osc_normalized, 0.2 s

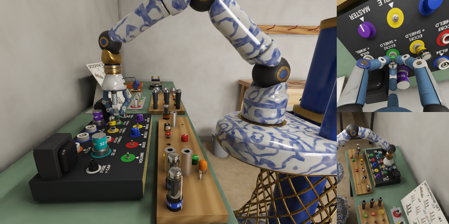R 600 -52 103, 0 -1 -100, 77 64 -1, 14, tips 0 -15 145, 13 7 145, -13 8 145. Base. Camera 435 577 318, -5 -95 -32, -100 5 1

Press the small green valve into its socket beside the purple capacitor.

[0.001, 0.000, 0.035, 0.000, 0.000, 0.000, 0.80, 0.000, -0.070, 0.032, 0.095, 0.051, 0.051, -0.095, 0.051, 0.051, 0.000, 0.000, 0.000]
